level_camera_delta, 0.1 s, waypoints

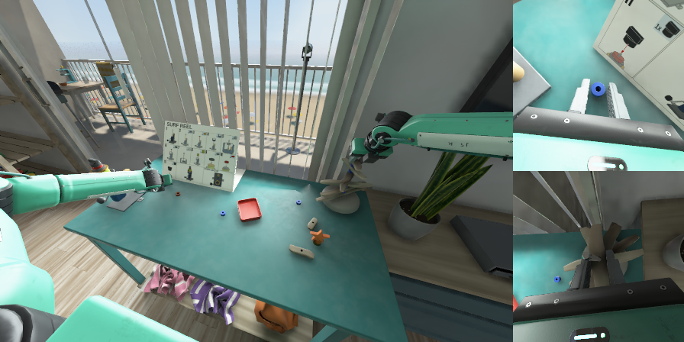R 378 366 539, 8 84 53, 99 0 -16, 24. L -476 582 654, -25 70 67, 94 0 35, 28. Base. Head 17 36. Camera 600, 0 61 79, 100 1 0

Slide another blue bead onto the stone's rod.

R500500500500500500476 L500499500500500500473 B500500500 E497500
